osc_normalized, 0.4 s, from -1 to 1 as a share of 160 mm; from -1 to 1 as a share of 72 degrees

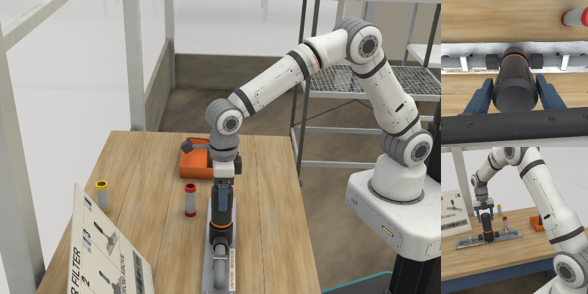R 638 11 942, -1 0 -100, -34 -94 0, 61. Camera 1075 988 1676, -35 -80 -48, -92 39 3

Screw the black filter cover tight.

[0.001, 0.002, -0.002, 0.000, 0.001, 0.046, 0.22]
